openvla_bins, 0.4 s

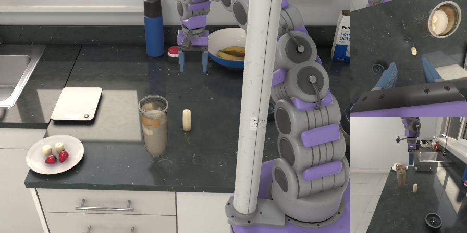R 59 -162 1488, 3 79 62, -100 -3 8, 63. Camera 1103, -3 -78 -62

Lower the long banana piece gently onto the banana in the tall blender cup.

119 165 188 128 118 119 115
